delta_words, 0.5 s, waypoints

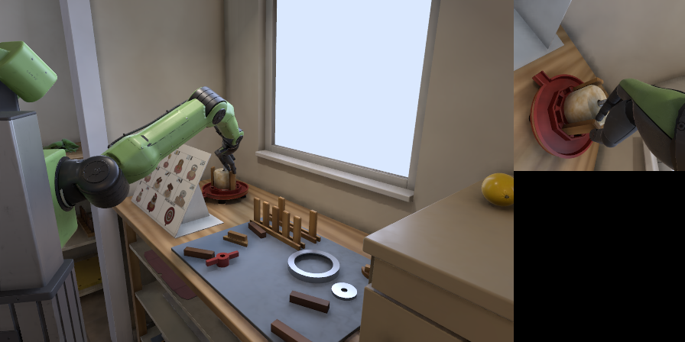R -106 395 1345, 31 91 29, -61 -5 79, 8, tips 15 30 124, 15 63 125, 7 43 66, -10 42 59. Camera 529, 0 28 96, 100 0 0

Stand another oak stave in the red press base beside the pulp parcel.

R up 12 tipaway 0 open 1t500499500i500501500m500500506r500498508
